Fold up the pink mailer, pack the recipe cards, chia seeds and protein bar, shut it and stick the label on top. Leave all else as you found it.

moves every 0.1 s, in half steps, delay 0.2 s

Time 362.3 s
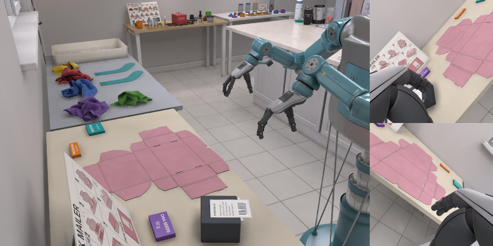C526 R554633603499600500403499477096t515488623i521606624m504606625e637613639 L566622485500600500597500523096t515512623i521394624m504394625e618584424

hold
Le502520505
Le509550516
Le514572527
Le517576534
Le518574540
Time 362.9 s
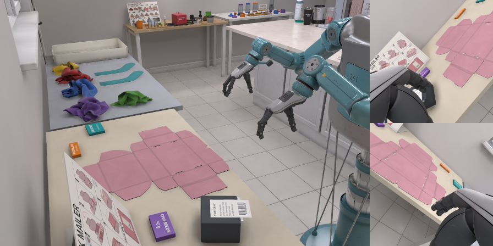C526 R554633603499600500403499477096t515488623i521606624m504606625e637613639 L566622485500600500597500523096t515512623i521394624m504394625e619589425

Le518570545
Le518566551
Le520560555
Le515540539
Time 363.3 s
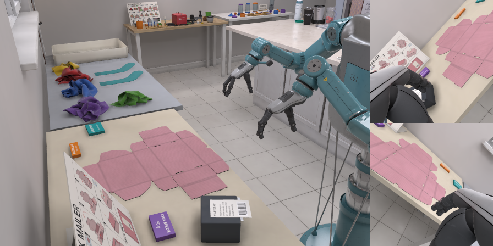C526 R554633603499600500403500477096t515488623i521606624m504606625e637613639 L566622485500600500597500523096t515512623i521394624m504394625e622604433

hold
hold
hold
R493510464503486497500t500503501i500497501m500497500 L501516469498514496500t500497501i500503501m500503500
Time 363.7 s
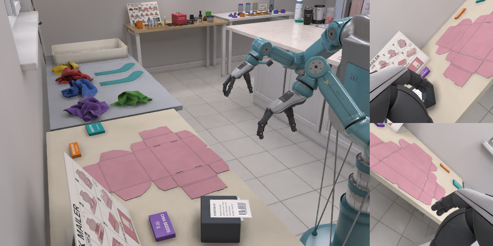C526 R554633603499600501403499477096t515488623i521606624m504606625e637613639 L566622485500600500597500523096t515512623i521394624m504394625e625613440

R485520426504472494500t500508501i500492501m500491500 L505532437499526494500t500492501i500508501m500509500
R478524407506464493500t500512501i500489501m500488500 L505540417500532491500t500488501i500511501m500512500
R479524404505464491500t500512500i500488500m500488500 L503540418500532491500t500489500i500512500m500512500
R481526408505464491500t500502500i500499500m500499500 L504538420499532492500t500498500i500501500m500501500
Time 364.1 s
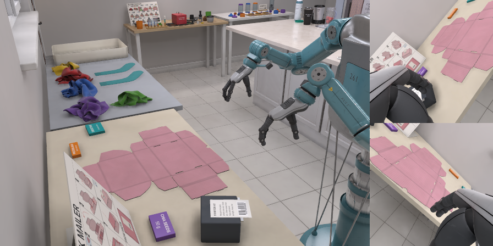C526 R552636594502600503406503465091t515494624i521599626m504600625e632612638 L567626477503600499599497512091t515506624i521401626m504400625e629613434

R481524408505464491500t500512501i500493501m500495500 L504540421499532492500t500487501i500507501m500505500
R480524406505462491500t500504500i500496500m500495500 L504540420499532492500t500495500i500504500m500505500
R480524406505464491500i500498500m500495500 L504540420498532490500i500503500m500505500
R481526408505464491500i500499499m500498500 L504538420499534492500i500501499m500502500
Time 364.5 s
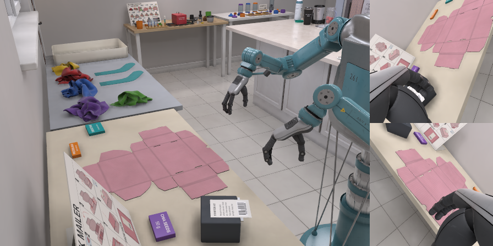C526 R548641575507599508419511442071t515505625i521590626m504592625e618614630 L568634461509600497599491488071t515495625i521409626m504408625e640612421

R481526408504464494500t500507500i500497500m500497500 L504536426499532492500t500492500i500504500m500504500
R481524408504464494500t499500500i500500499m500499500 L505524452500520496500t500501500i500500499m500501500
R483522413504466494500t500499500i500501500 Li500499500
R488514444502478495500i500501500 L499502498
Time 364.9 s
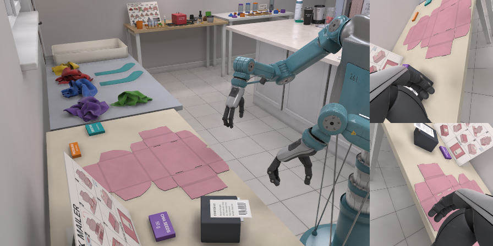C526 R544646556510598515438518424064t515509625i521587626m504588625e605615615 L569642445514599493593485467062t515491625i521413626m504413625e648609412

Lt500502500
hold
R501500502
hold
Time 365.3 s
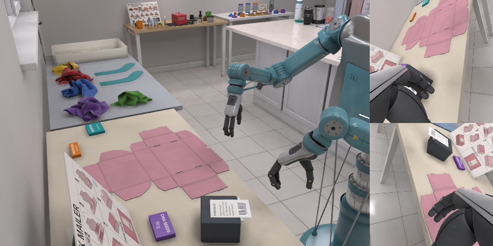C526 R542649546511598518449521417067t515506625i521588625m504588625e598615604 L569642444514599494593485465068t515494625i521412625m504412625e648608411

B501498500
B504494502
B509487504
B515480506
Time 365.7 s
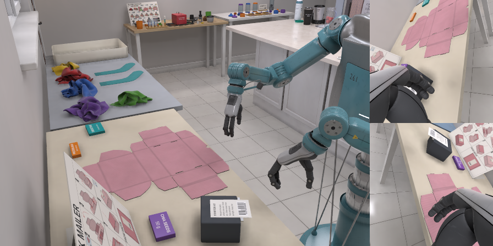C526 R542649546511598517449521417067t515506625i521588626m504588625e598615605 L569642444514599494593485466068t515495625i521412625m504412625e648608412

B520473508
B523467510
B527462512
B531457513
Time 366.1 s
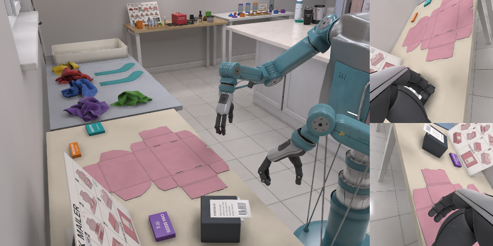C526 R534649550511598518450521416067t515506625i521588626m504588625e589615610 L563642448514599494593485467068t515495625i521412625m504412625e643608417

L498500501 B534453515
B537449516
B539446517
B540444517
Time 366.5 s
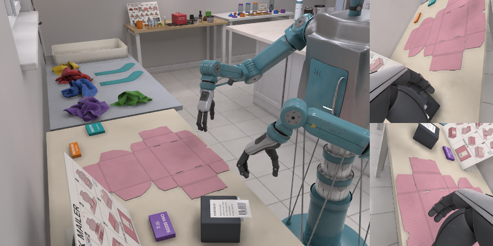C526 R516649559510598518454521414067t515506625i521588626m504588625e569615621 L549642459514599495594485471068t515495625i521412625m504412625e630608431

B541444517
B541444517
B541444517
B540445517
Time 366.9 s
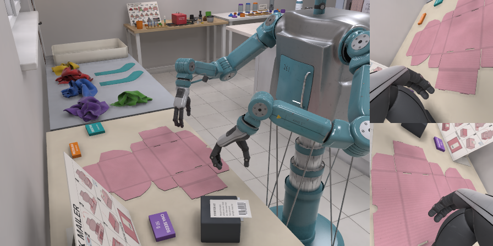C526 R489649572509598518459521411067t515506625i521588626m504588625e542615634 L527642473514599495596485476068t515495625i521412625m504412625e612608448

B538447517
B536450516
B533454514
B529459512
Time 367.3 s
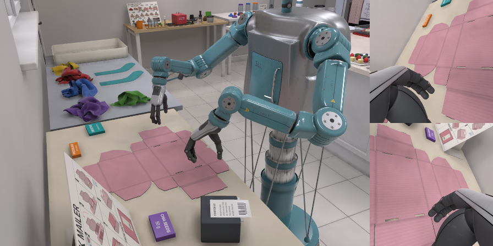C526 R464649581508598519463521409067t515506625i521588626m504588625e514615646 L508642484515599496597485481068t515495625i521412625m504412625e594608464

B526464511
B522470510
B517476508
B512482505
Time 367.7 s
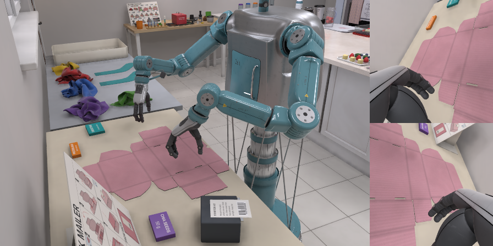C526 R446649587507598519467520408067t515506625i521588626m504588625e492615655 L493642492515599496598485485068t515495625i521412625m504412625e579608475

B508489503
hold
hold
hold
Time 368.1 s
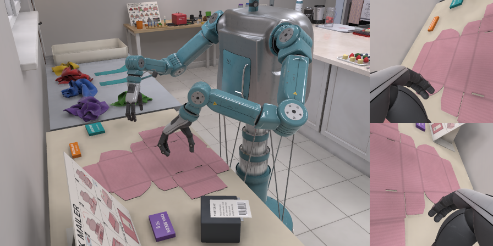C526 R439649589507598519468520407067t515506625i521588626m504588625e482615658 L487642495515599497598485487068t515495625i521412625m504412625e572608480

hold
hold
hold
hold
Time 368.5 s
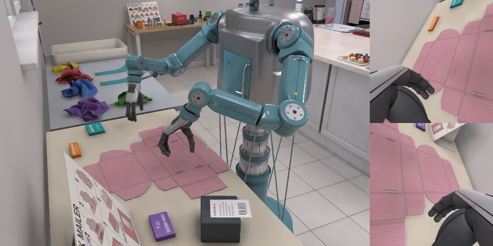C526 R439649589507598519468520408067t515506625i521588626m504588625e482615658 L488642494515599497598485486068t515495625i521412625m504412625e572608480

L505514478501510497500
L511526456499520494500
L515534441499526492500
L515530445499526494500
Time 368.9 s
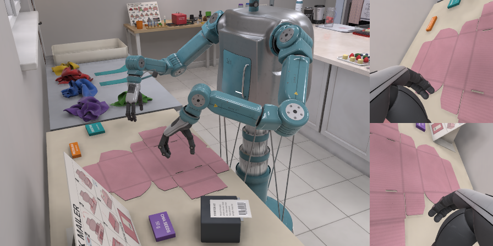C526 R439649589507598519468520408067t515506625i521588626m504588625e482615658 L488644492516599496597483482068t515495625i521412625m504412625e573608480

L509520465500516496500
hold
hold
L500500500
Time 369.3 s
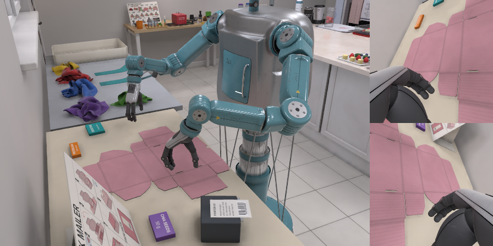C526 R439649589507598519468521408067t515506625i521588626m504588625e482615658 L491649483519598494593480468068t515495625i521412625m504412625e573606478

hold
R502524499 L504524498
R506568499 L512568497
R509596500 L515596495
R507596501 L515596493499500498500
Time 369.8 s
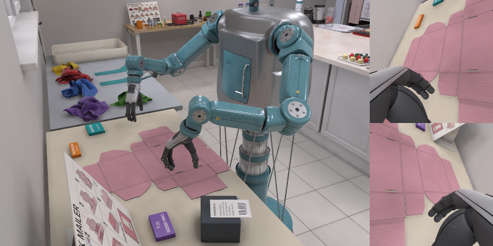C526 R439650589507598519468520408067t515506625i521588626m504588625e482615658 L491650482519598493593480469068t515495625i521412625m504412625e574606478

R505578502 L509578496
R503558501501500502500 L504558500
R507534501 L503534507
R518514501 L505514517
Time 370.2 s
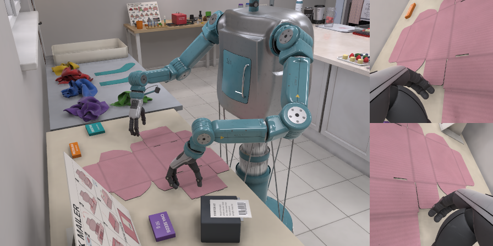C526 R441669589507598519468521408067t515506625i521588626m504588625e487620658 L494669481520598493592479469068t515495625i521412625m504412625e576612482

R525508517 L513510534
R526508539 L517510554
R520508555i501499500 L521508563m500499500
R518508555i501497500 L521508563i502498500
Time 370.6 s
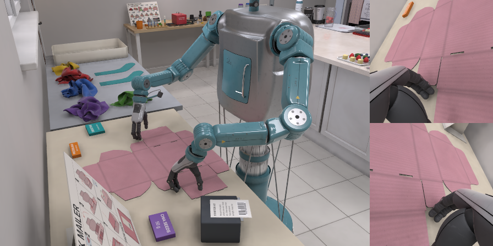C526 R443672589506598519468520407068t515506625i520589625m504588625e490622660 L494672484519598493593480469067t515495625i520413625m504412625e577614483

R512506543i501496500 L516508545i502497500
R508506523i500495501 L509508525i503497500
R502506510
Ri500496500 L504508505
